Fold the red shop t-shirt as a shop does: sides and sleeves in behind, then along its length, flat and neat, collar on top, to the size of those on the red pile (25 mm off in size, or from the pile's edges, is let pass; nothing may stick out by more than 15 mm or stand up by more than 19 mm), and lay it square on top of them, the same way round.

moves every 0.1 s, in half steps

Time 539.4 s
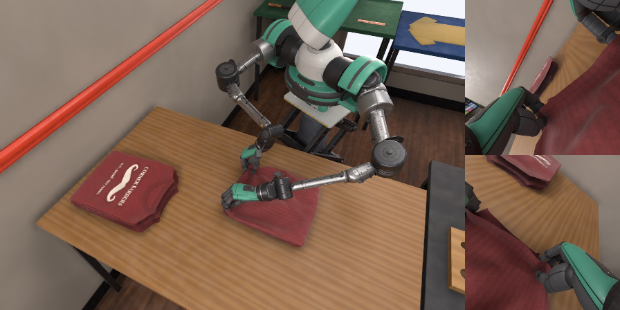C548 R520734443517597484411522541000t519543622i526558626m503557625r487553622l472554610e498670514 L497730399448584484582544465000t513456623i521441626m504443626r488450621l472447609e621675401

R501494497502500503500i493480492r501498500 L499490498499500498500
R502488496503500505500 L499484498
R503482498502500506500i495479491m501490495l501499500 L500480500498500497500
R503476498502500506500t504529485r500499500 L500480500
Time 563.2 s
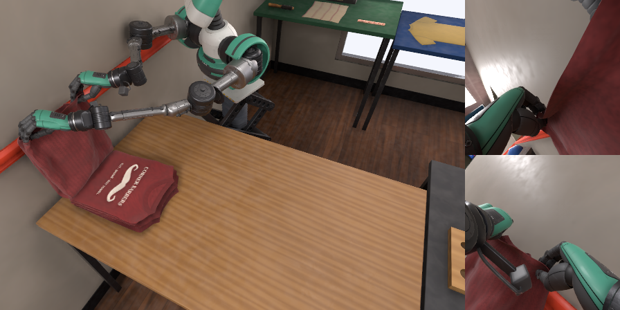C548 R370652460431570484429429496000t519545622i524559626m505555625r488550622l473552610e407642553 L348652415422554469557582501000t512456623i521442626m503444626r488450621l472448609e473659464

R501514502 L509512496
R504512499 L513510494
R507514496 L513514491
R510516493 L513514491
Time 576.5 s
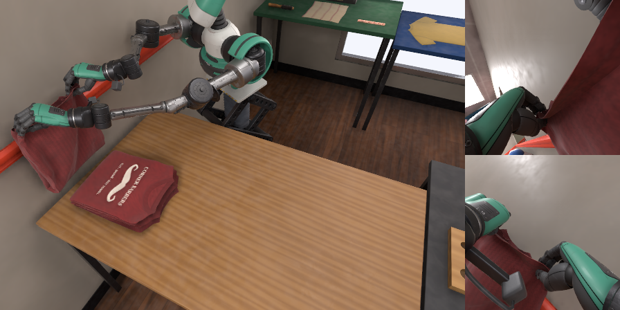C548 R369645461431572493428431496000t519545622i524559626m505555625r488550622l473552610e415639551 L349644415416546471547588505000t512456623i521442626m503444626r488450621l472448609e470658471

hold
hold
hold
hold
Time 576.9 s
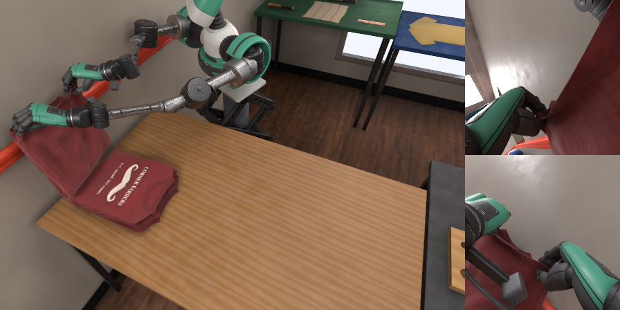C548 R367645462432573493427431496000t519545622i524559626m505555625r488550622l473552610e415639551 L347644416416547471547588505000t512456623i521442626m503444626r488450621l472448609e470659471

hold
hold
R501502502 L496500505
R504504502 L494502506
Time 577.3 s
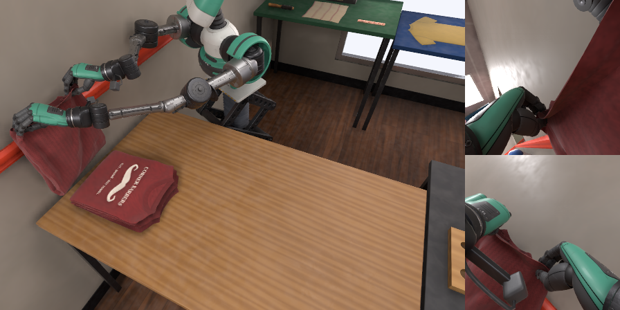C548 R367645462432573493427431496000t519545622i524559626m505555625r488550622l473552610e415639551 L347645416416547471547588505000t512456623i521442626m503444626r488450621l472448609e470659471

R508504502 L493504507
R508504502 L494504509
R506506501 L494504509
R503510501 L494506506
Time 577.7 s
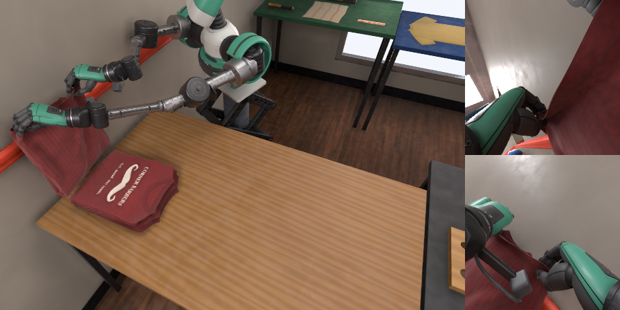C548 R368647462432573493427431496000t519545622i524559626m505555625r488550622l473552610e415640551 L345646417416547471547588505000t512456623i521442626m503444626r488450621l472448609e468659473

R503510501 L496506505
R503510501 L498508504
R503510501 L501508502
R503510501 L501510502
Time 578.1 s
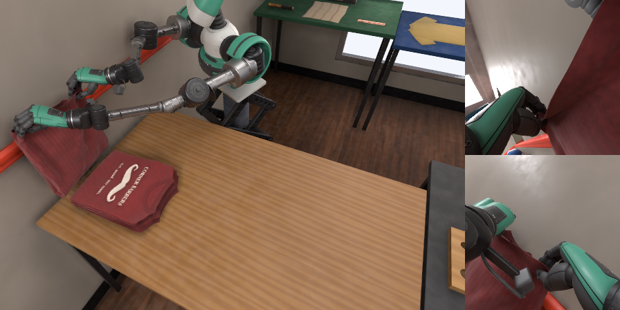C548 R369649462432573493427431496000t519545622i524559626m505555625r488550622l473552610e414641551 L345648418416547471547588505000t512456623i521442626m503444626r488450621l472448609e468660473

R501510502 L500510500
R501510502 L500510500
R500510500 L501510502
R500510500 L503510501
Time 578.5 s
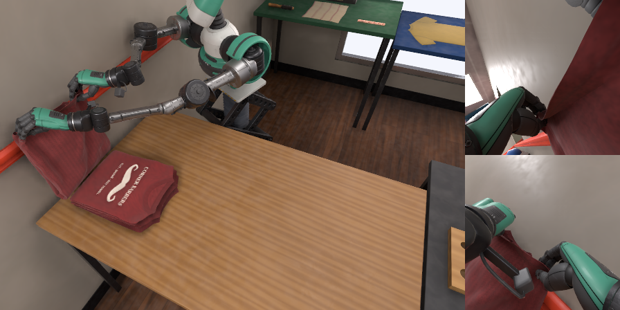C548 R369652462432573493427431496000t519545622i524559626m505555625r488550622l473552610e414642551 L345651418416547471547588505000t512456623i521442626m503444626r488450621l472448609e468661474

R503508501 L501510502
R503506501 L500508500
hold
R501500502 L501500502
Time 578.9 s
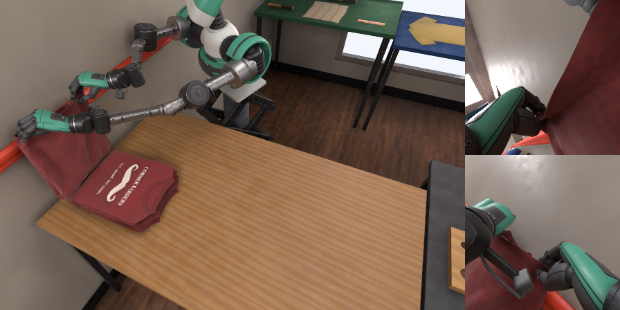C548 R369653462432573493427431496000t519545622i524559626m505555625r488550622l473552610e413643551 L345652418416547471547588505000t512456623i521442626m503444626r488450621l472448609e468662474

hold
hold
hold
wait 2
R501502502 L501504502
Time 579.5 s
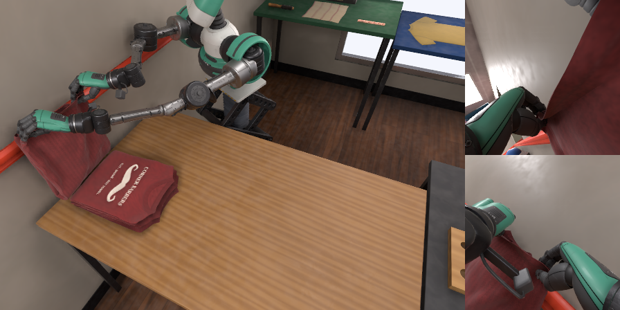C548 R369653462432573493427431496000t519545622i524559626m505555625r488550622l473552610e413643551 L345652418416547471547588505000t512456623i521442626m503444626r488450621l472448609e468662473

R502506503 L502508503
R502510503 L503512505
R502508503 L503512505
R502508503 L505512504
